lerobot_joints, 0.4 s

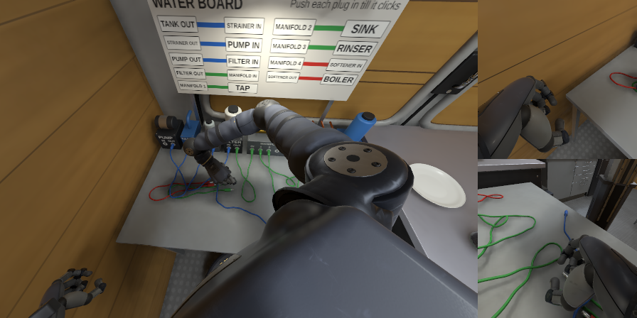R joints 66 33 -102 77 97 -104 -109, 384 -273 70, -15 -48 -86, -97 24 3, 14, tips 18 26 106, 18 67 108, 6 44 74, -10 40 66, -21 39 60. L joints -32 37 5 139 23 -56 59, 368 242 152, 18 -46 -87, -93 -37 0, 14, tips 17 -27 106, 17 -67 108, 7 -43 75, -10 -40 66, -22 -39 59. Torso joints 802. Base. Head -43 54. Camera 103 -50 703, 43 -40 -81, -68 -73 0
{"right_j1.pos": 65.8, "right_j2.pos": 33.0, "right_j3.pos": -102.2, "right_j4.pos": 77.2, "right_j5.pos": 97.5, "right_j6.pos": -103.6, "right_j7.pos": -108.9, "right_grip.pos": 15, "right_thumb_x.pos": 17.6, "right_thumb_y.pos": 26.3, "right_thumb_z.pos": 106.3, "right_index_x.pos": 17.6, "right_index_y.pos": 67.1, "right_index_z.pos": 107.5, "right_middle_x.pos": 6.1, "right_middle_y.pos": 43.6, "right_middle_z.pos": 74.1, "right_ring_x.pos": -9.8, "right_ring_y.pos": 40.2, "right_ring_z.pos": 66.3, "right_little_x.pos": -21.4, "right_little_y.pos": 39.3, "right_little_z.pos": 59.8, "left_j1.pos": -32.2, "left_j2.pos": 37.2, "left_j3.pos": 4.8, "left_j4.pos": 139.2, "left_j5.pos": 23.2, "left_j6.pos": -56.2, "left_j7.pos": 59.0, "left_grip.pos": 14, "left_thumb_x.pos": 17.2, "left_thumb_y.pos": -26.6, "left_thumb_z.pos": 106.5, "left_index_x.pos": 17.4, "left_index_y.pos": -67.0, "left_index_z.pos": 107.5, "left_middle_x.pos": 6.7, "left_middle_y.pos": -43.4, "left_middle_z.pos": 74.7, "left_ring_x.pos": -9.9, "left_ring_y.pos": -40.0, "left_ring_z.pos": 66.2, "left_little_x.pos": -21.6, "left_little_y.pos": -38.8, "left_little_z.pos": 59.3, "t1.pos": 801.8, "forward.pos": 0.0, "left.pos": 0.0, "turn_left.pos": 0.0, "pan.pos": -43.1, "tilt.pos": 54.3}

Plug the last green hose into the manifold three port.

{"right_j1.pos": 64.9, "right_j2.pos": 23.9, "right_j3.pos": -98.2, "right_j4.pos": 64.1, "right_j5.pos": 102.3, "right_j6.pos": -102.6, "right_j7.pos": -103.0, "right_grip.pos": 15, "right_thumb_x.pos": 17.6, "right_thumb_y.pos": 26.2, "right_thumb_z.pos": 106.3, "right_index_x.pos": 17.6, "right_index_y.pos": 67.1, "right_index_z.pos": 107.5, "right_middle_x.pos": 6.0, "right_middle_y.pos": 43.6, "right_middle_z.pos": 74.2, "right_ring_x.pos": -9.9, "right_ring_y.pos": 39.6, "right_ring_z.pos": 65.8, "right_little_x.pos": -21.2, "right_little_y.pos": 39.3, "right_little_z.pos": 59.8, "left_j1.pos": -32.2, "left_j2.pos": 37.2, "left_j3.pos": 4.7, "left_j4.pos": 139.2, "left_j5.pos": 23.1, "left_j6.pos": -56.2, "left_j7.pos": 59.0, "left_grip.pos": 14, "left_thumb_x.pos": 17.2, "left_thumb_y.pos": -26.7, "left_thumb_z.pos": 106.5, "left_index_x.pos": 17.2, "left_index_y.pos": -66.2, "left_index_z.pos": 107.5, "left_middle_x.pos": 6.7, "left_middle_y.pos": -43.4, "left_middle_z.pos": 74.8, "left_ring_x.pos": -9.9, "left_ring_y.pos": -40.4, "left_ring_z.pos": 66.1, "left_little_x.pos": -21.2, "left_little_y.pos": -38.8, "left_little_z.pos": 58.9, "t1.pos": 802.5, "forward.pos": 0.1, "left.pos": 0.0, "turn_left.pos": 0.0, "pan.pos": -43.0, "tilt.pos": 54.3}
